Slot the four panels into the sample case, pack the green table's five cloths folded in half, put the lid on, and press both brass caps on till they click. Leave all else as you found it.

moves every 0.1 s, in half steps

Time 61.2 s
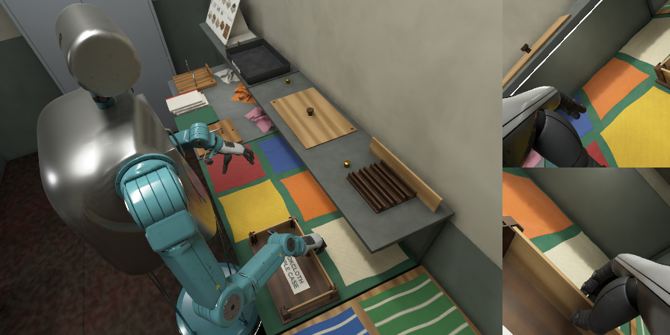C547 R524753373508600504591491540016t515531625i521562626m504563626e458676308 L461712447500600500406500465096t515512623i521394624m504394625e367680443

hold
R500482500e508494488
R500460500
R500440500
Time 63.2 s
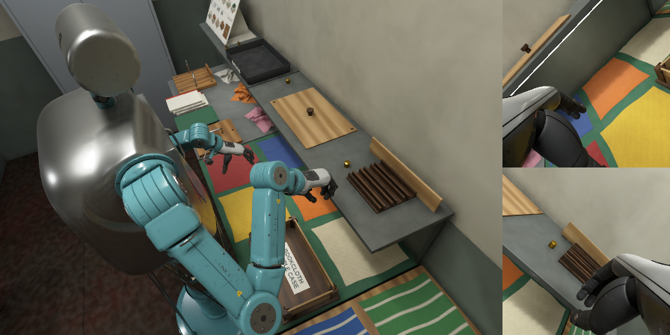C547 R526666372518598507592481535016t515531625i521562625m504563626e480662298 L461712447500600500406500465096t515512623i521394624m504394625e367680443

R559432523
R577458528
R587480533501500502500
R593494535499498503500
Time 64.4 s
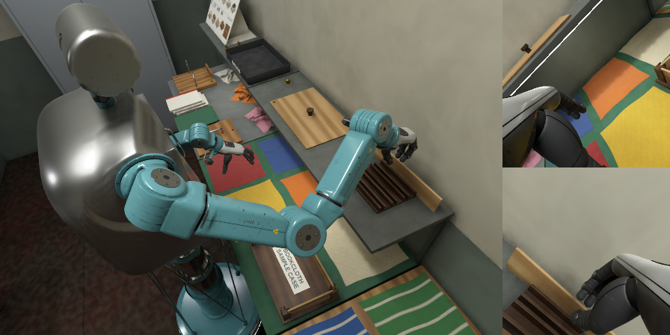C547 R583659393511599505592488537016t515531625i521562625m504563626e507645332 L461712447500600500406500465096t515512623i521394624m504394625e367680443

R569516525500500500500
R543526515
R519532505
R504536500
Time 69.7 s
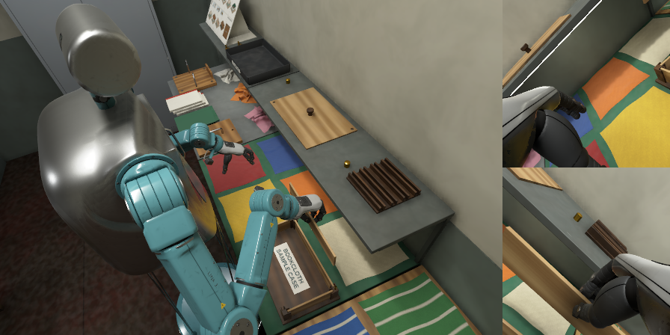C547 R519695369513599505593486535000t515539624i522554625m504554626e467665291 L461712447500600500406500465096t515512623i521394624m504394625e367680443

R463592485499500503500e447506481
R456586482499500503500e444502480
R443580478499500503500e441500479
R434572476499500503500e438496476
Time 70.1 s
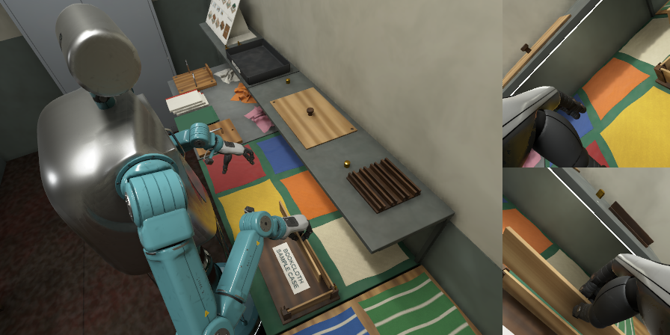C547 R509713365511599504593488535000t515539624i522554625m504554626e455666286 L461712447500600500406500465096t515512623i521394624m504394625e367680443

R427564472t502528487i498481491e434492478
R423560472e432488478
R422556474e434488482
R425546477
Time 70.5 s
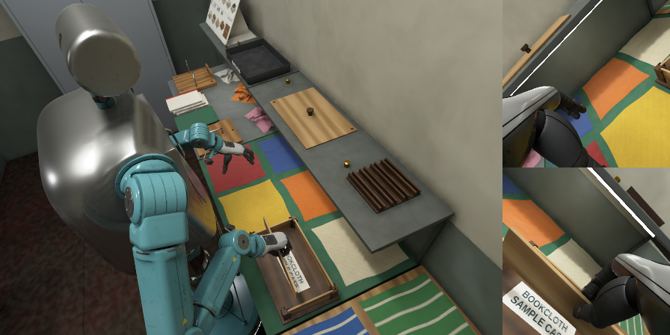C547 R492726359510599504593489536000t514540624i519554625m503554626e441664282 L461712447500600500406500465096t515512623i521394624m504394625e367680443

R433536480
R449524487
R464516491499502503500
R481508495
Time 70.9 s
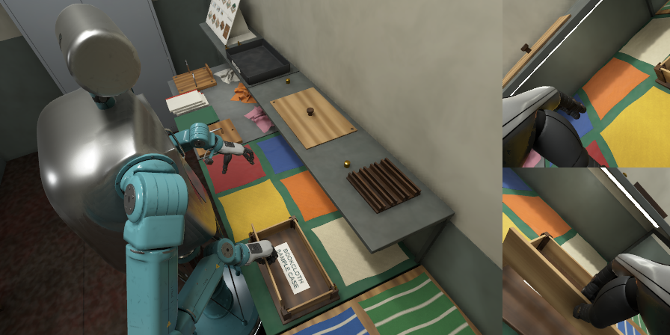C547 R482731356509599503593490535000t514540624i519554625m503554626e431662281 L461712447500600500406500465096t515512623i521394624m504394625e367680443

R495502498500500500500
R500500500
hold
hold
R500502500500498500500
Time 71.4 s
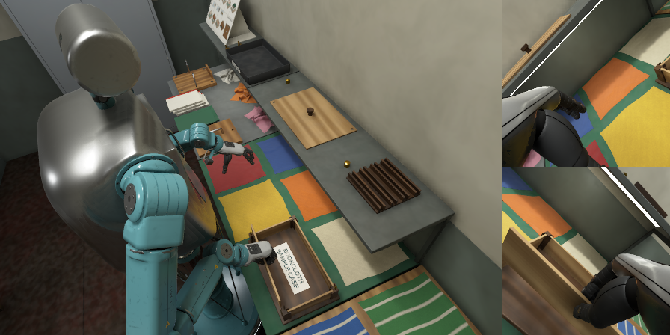C547 R482731356510599504593490535000t514540624i519555625m503554626e430661281 L461712447500600500406500465096t515512623i521394624m504394625e367680443

R500506500501496502500
R500510500501494502500
R502514499501492502500
R500518500
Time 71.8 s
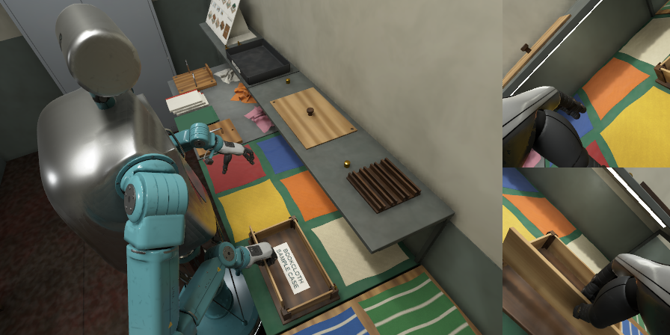C547 R482734356509600504591490539000t514540624i519555625m503554626e432661280 L461712447500600500406500465096t515512623i521394624m504394625e367680443

R500520500500496500500
R500518500
R500514500
hold
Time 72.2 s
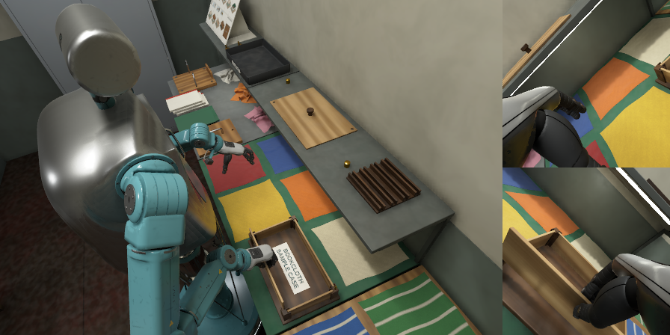C547 R482737356509600505591490541000t514540624i519555625m503554626e432662281 L461712447500600500406500465096t515512623i521394624m504394625e367680443

hold
R500500500
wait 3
R500502500
R500504500
R500506500
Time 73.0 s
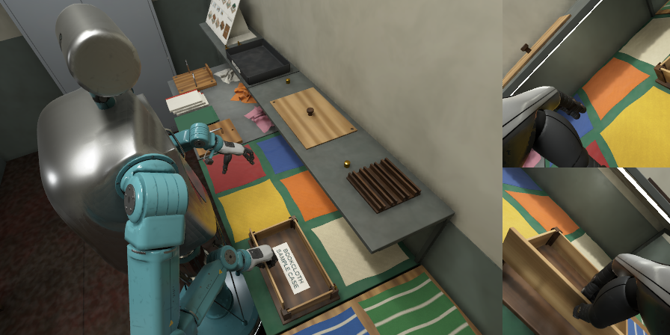C547 R482738356508600505591490540000t514540624i519555625m503554626e432662281 L461712447500600500406500465096t515512623i521394624m504394625e367680443

R500508500t502527487
R500508500
R500510500
R500510500
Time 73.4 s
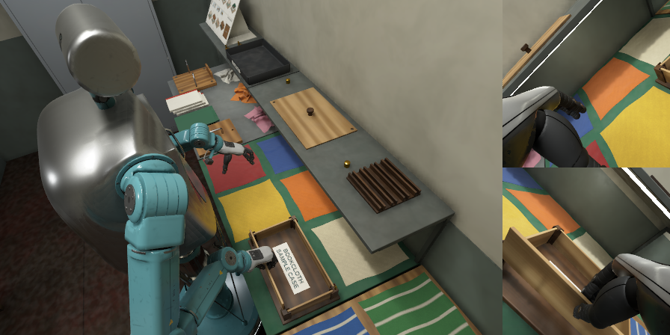C547 R482740356508600505591490540000t514540624i519555625m503554626e432663282 L461712447500600500406500465096t515512623i521394624m504394625e367680443

R500506500
hold
hold
R500504500
R500510500
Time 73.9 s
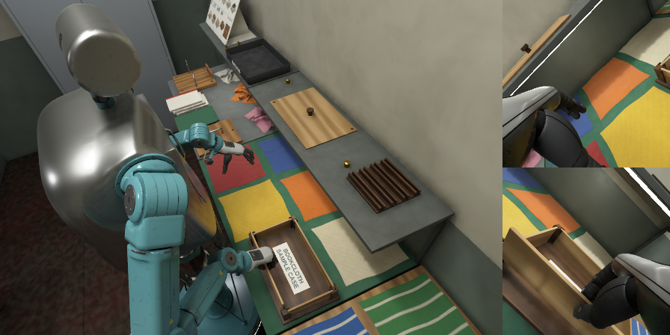C547 R482741356509600505591490540000t514540624i519555625m503554626e432663283 L461712447500600500406500465096t515512623i521394624m504394625e367680443

R500518500e504506505
R500522500e503506507
R500524500e499508509
R498526501e496508512
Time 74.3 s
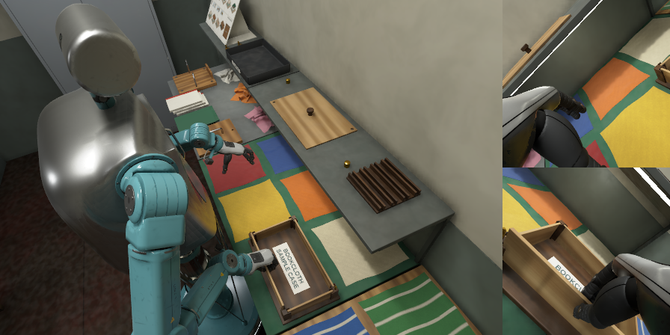C547 R482745356509600504591490540000t514540624i519555625m503554626e432665284 L461712447500600500406500465096t515512623i521394624m504394625e367680443

R498526501
R500526500
R502524499
R500520500
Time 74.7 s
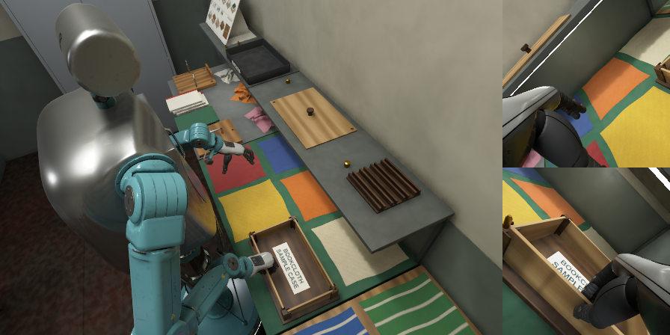C547 R482751356508600505591490540000t514540624i519555625m503554626e431667287 L461712447500600500406500465096t515512623i521394624m504394625e367680443

R500514500
R500510500
R500506500
hold
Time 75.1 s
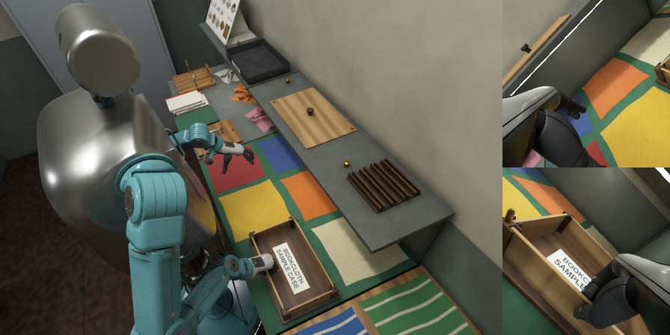C547 R482753357509600505591490540000t514540624i519554625m503554625e431667288 L461712447500600500406500465096t515512623i521394624m504394625e367680443

hold
Rt500514495i501490496m501495498
Rt500500501i500499500m500499500
Rt500499500i500501500m500501500
Rt500499500i499502500m500502500
Rt500499499i499502500m500503500
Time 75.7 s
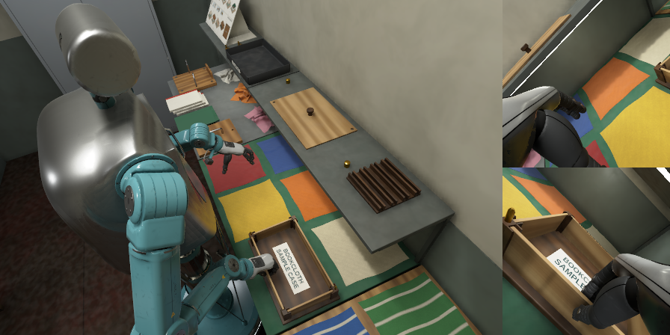C547 R482753357509600505591490540004t514537625i519556626m503556626e431668288 L461712447500600500406500465096t515512623i521394624m504394625e367680443

Rt500498499i499503499
Rt501492499i501508499m500508499
Rt501487500i502513500m500512499
Rt501485500i502515500m501512499
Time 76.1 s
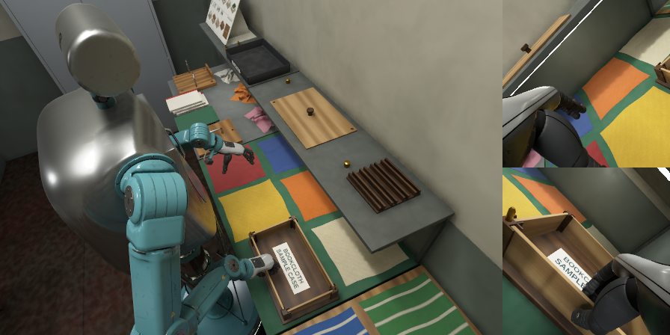C547 R482753356508600505591490540018t514531624i519564625m503563625e431668289 L461712447500600500406500465096t515512623i521394624m504394625e367680443

Rm500511500
Ri501505500
hold
Rm500501500
